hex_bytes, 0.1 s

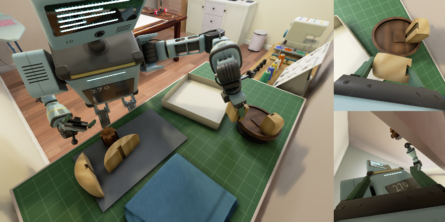R -437 582 517, 71 -69 -15, 70 66 29, 110. L 308 469 484, 45 89 7, 14 0 -99, 79. Base. Camera 1416, 0 71 70, 100 1 0

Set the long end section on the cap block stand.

8008008008008008000009057BA88585880A7565FC800800800
